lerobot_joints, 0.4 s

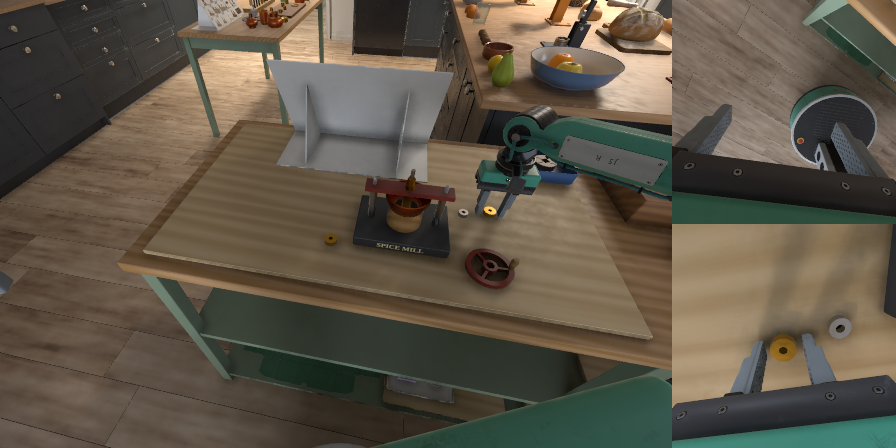R joints 89 70 -98 95 -91 82 -131, 569 -481 28, 0 0 -100, 40 92 0, 40. L joints 98 81 -81 121 100 -104 42, 436 419 191, 0 0 -100, 0 -100 0, 110. Torso joints 535. Base. Camera 133 -17 527, 68 -14 -72, -21 -98 0
{"right_j1.pos": 89.5, "right_j2.pos": 69.9, "right_j3.pos": -97.7, "right_j4.pos": 95.1, "right_j5.pos": -91.2, "right_j6.pos": 81.7, "right_j7.pos": -131.3, "right_grip.pos": 36, "left_j1.pos": 97.6, "left_j2.pos": 80.9, "left_j3.pos": -80.5, "left_j4.pos": 121.2, "left_j5.pos": 99.9, "left_j6.pos": -103.8, "left_j7.pos": 41.6, "left_grip.pos": 100, "t1.pos": 535.0, "forward.pos": 0.0, "left.pos": 0.0, "turn_left.pos": 0.0}

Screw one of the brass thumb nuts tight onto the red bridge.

{"right_j1.pos": 89.7, "right_j2.pos": 69.9, "right_j3.pos": -97.5, "right_j4.pos": 95.2, "right_j5.pos": -91.1, "right_j6.pos": 82.1, "right_j7.pos": -131.3, "right_grip.pos": 0, "left_j1.pos": 97.6, "left_j2.pos": 80.9, "left_j3.pos": -80.5, "left_j4.pos": 121.2, "left_j5.pos": 99.9, "left_j6.pos": -103.8, "left_j7.pos": 41.6, "left_grip.pos": 100, "t1.pos": 535.0, "forward.pos": 0.0, "left.pos": 0.1, "turn_left.pos": 0.0}
